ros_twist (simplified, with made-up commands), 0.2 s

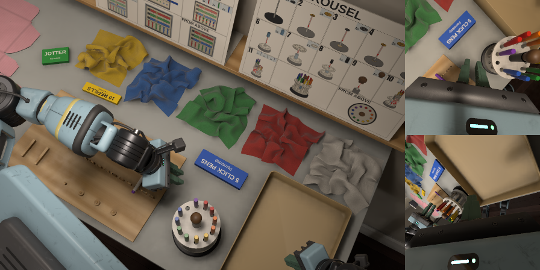R 625 -159 169, -10 51 -86, -11 -86 -50, 0. L 542 165 144, 38 -28 -88, -58 -81 1, 14. Base. Camera 380 -150 1163, 25 33 -91, 80 -60 0

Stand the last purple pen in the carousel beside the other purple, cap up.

right_twist: {linear: {x: 0.000, y: 0.000, z: 0.000}, angular: {x: 0.00, y: 0.00, z: 0.00}}
right_gripper: {position: 0.000}
left_twist: {linear: {x: 0.011, y: 0.090, z: -0.066}, angular: {x: 0.40, y: 0.59, z: 0.72}}
left_gripper: {position: 0.014}
cmd_vel: {linear: {x: 0.000, y: 0.000}, angular: {z: 0.00}}
